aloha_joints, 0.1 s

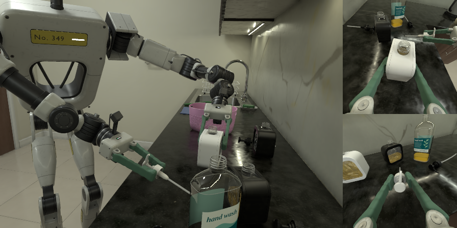R joints 109 -1 -131 77 12 -48 -68, 740 117 66, 83 46 -32, 49 -87 2, 33. L joints 76 57 -52 81 -46 12 -128, 708 356 90, 51 -63 -59, -78 -63 0, 61. Torso joints 462. Camera 1224 -165 366, -80 54 -24, 55 83 3
[1.328, 0.995, -0.899, 1.418, -0.802, 0.217, -2.227, 0.50, 1.903, -0.013, -2.294, 1.337, 0.216, -0.834, -1.187, 0.26, 0.462]

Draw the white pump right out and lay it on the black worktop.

[1.412, 0.977, -0.942, 1.214, -0.867, 0.342, -2.348, 0.42, 1.782, -0.044, -2.340, 1.197, 0.429, -0.803, -1.299, 0.00, 0.463]
